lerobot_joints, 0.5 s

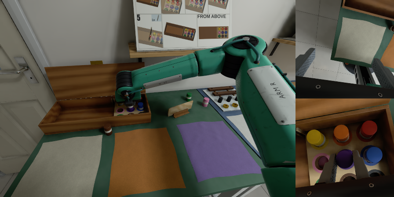R joints 112 18 -112 101 -104 70 -91, 645 -27 68, 51 -5 -86, -5 -100 2, 30. L joints -13 137 36 96 137 -98 30, 481 346 357, 0 0 -100, 0 -100 0, 110. Torso joints 456. Base. Head -12 36. Camera 140 -17 463, 79 -17 -59, -21 -98 0
{"right_j1.pos": 112.1, "right_j2.pos": 18.3, "right_j3.pos": -112.0, "right_j4.pos": 101.1, "right_j5.pos": -103.8, "right_j6.pos": 70.3, "right_j7.pos": -91.1, "right_grip.pos": 27, "left_j1.pos": -13.3, "left_j2.pos": 136.6, "left_j3.pos": 36.3, "left_j4.pos": 95.9, "left_j5.pos": 137.0, "left_j6.pos": -97.7, "left_j7.pos": 30.3, "left_grip.pos": 100, "t1.pos": 456.3, "forward.pos": 0.0, "left.pos": 0.0, "turn_left.pos": 0.0, "pan.pos": -11.9, "tilt.pos": 35.9}

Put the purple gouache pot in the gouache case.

{"right_j1.pos": 110.9, "right_j2.pos": 18.0, "right_j3.pos": -112.8, "right_j4.pos": 101.2, "right_j5.pos": -105.4, "right_j6.pos": 69.6, "right_j7.pos": -90.0, "right_grip.pos": 18, "left_j1.pos": -13.3, "left_j2.pos": 136.6, "left_j3.pos": 36.3, "left_j4.pos": 96.0, "left_j5.pos": 137.0, "left_j6.pos": -97.7, "left_j7.pos": 30.3, "left_grip.pos": 100, "t1.pos": 456.4, "forward.pos": -0.1, "left.pos": 0.0, "turn_left.pos": 0.0, "pan.pos": -11.8, "tilt.pos": 36.0}
